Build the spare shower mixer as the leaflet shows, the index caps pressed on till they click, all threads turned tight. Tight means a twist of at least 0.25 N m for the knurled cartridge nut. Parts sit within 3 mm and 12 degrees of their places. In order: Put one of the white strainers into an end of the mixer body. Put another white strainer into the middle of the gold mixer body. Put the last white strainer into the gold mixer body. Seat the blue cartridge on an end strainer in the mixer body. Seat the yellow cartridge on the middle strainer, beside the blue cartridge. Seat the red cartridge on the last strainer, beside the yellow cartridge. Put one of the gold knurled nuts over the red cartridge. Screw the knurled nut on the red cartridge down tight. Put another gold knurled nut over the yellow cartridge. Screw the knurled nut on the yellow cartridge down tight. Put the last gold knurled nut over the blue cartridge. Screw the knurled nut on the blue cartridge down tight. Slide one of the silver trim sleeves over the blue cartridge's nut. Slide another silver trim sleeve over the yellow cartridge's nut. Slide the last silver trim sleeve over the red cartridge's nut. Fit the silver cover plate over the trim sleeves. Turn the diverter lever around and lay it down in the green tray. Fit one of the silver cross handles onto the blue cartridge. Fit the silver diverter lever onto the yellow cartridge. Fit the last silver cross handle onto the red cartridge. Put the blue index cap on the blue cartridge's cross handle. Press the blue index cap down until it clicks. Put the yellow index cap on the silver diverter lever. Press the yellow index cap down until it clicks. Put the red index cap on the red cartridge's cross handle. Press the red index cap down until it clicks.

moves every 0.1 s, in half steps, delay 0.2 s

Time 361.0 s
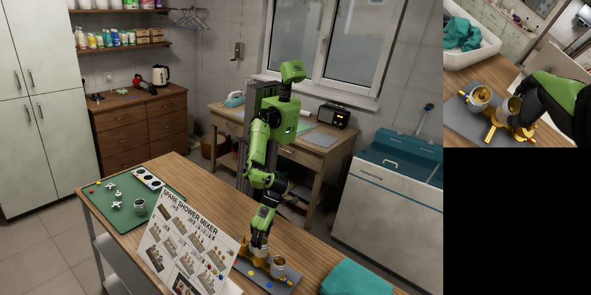C528 R545701449501600499440500420043t516517624i523575625m506575625r490543555e544681537

R502510500500502500500
R500510500
R500510500
R500510500
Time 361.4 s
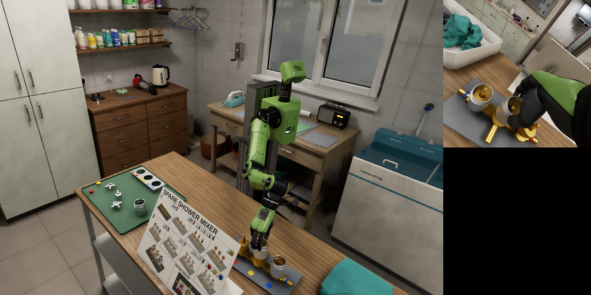C528 R545703449501600499440500420043t515517624i524574625m506575625r490543555e544682538

R500510500
R500510500
R500510502
R500510502
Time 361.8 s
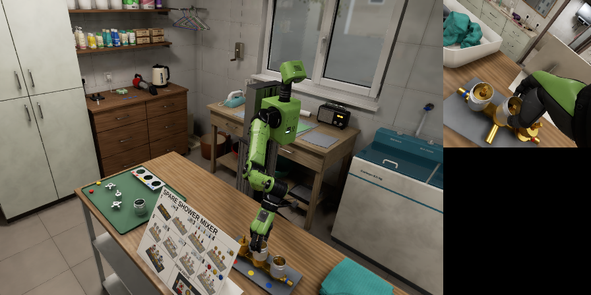C528 R545706449501600499439500420043t515517624i524574625m506575625r490543555e544683538

R502510500498502500500
R502510500
R500510500
R500510500
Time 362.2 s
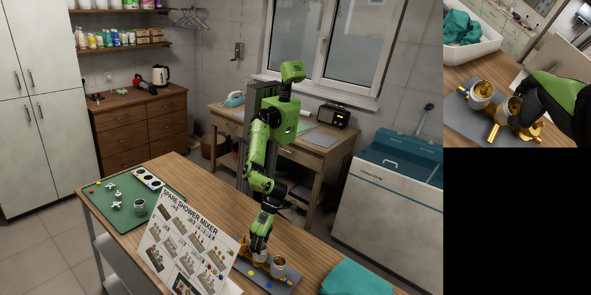C528 R545708449501600498439499421043t515517624i524574625m506575625r490543555e544684539

R500510500
R500510500
R502510500
R502506500
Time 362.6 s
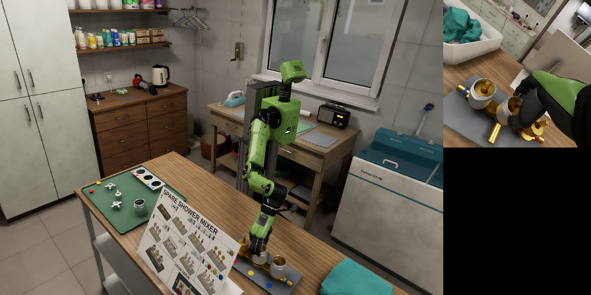C528 R545711449501600498439499421043t515517624i524574625m506575625r490543555e544685539

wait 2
Rt500511499i499494499m500495499
Rt499500500i500499500m500499500
Rt500498500i500502500m500502500
Rt500498500i500503500m500503500
R500500500t500497500i500504500m500504500
